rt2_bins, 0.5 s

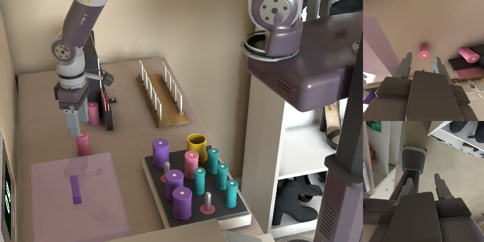R 259 -114 1076, -1 0 -100, 34 -94 0, 56. L 320 577 878, 0 -1 -100, 82 -57 0, 58. Base. Camera -773 819 1616, 75 -37 -56, -44 -90 0

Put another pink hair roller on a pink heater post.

0 128 128 128 128 128 128 103 128 126 117 128 128 128 97 128 128 128
